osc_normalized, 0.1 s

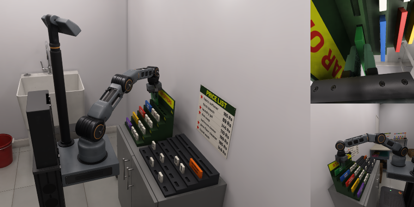R 566 380 245, 16 0 -99, -99 2 -16, 11. Base. Camera -90 -1188 978, 35 84 -42, 93 -37 4

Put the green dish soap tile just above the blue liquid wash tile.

[0.000, 0.001, -0.007, 0.000, 0.000, 0.000, 1.00, 0.000, 0.000, 0.000]
